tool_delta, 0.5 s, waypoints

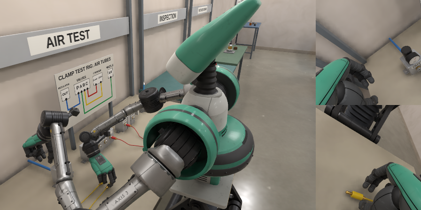R -212 760 788, 0 100 0, 77 0 -64, 24, tips 15 27 125, 23 67 125, 6 66 125, -10 40 66, -21 39 59. L -393 544 673, 0 100 0, 91 0 -41, 24, tips 15 -27 124, 24 -66 125, 6 -66 125, -10 -41 66, -21 -39 60. Base. Camera 798, 1 44 90, 100 -1 0

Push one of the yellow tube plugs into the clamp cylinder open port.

R501502524500500500499t500500500i500500500m500500500r500500499l501500500 L500500500500500500501t500501500i500500500m500500500r500500499l500500500 B500500500
